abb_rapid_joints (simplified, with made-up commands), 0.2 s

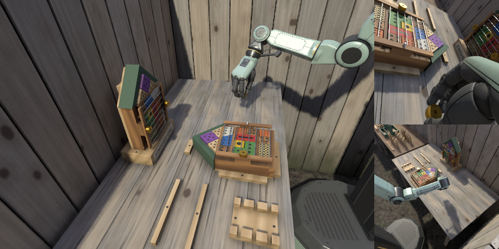R joints 31 18 83 35 -91 -72, 584 -162 131, 0 -1 -100, 71 70 -1, 19, tips 20 36 148, 31 74 150, 8 74 150, -13 52 68. Torso joints 831. Base. Camera 698 751 637, 15 -79 -59, -99 -11 -10
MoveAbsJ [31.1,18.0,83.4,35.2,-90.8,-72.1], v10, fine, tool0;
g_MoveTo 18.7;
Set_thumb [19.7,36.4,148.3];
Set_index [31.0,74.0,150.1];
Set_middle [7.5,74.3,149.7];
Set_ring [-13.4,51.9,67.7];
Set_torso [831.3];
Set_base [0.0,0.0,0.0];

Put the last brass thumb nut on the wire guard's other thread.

MoveAbsJ [26.6,20.0,80.5,37.2,-95.9,-80.2], v300, fine, tool0;
g_MoveTo 4.2;
Set_thumb [20.7,51.0,144.3];
Set_index [29.8,66.6,147.9];
Set_middle [7.7,67.5,147.1];
Set_ring [-13.4,52.0,67.7];
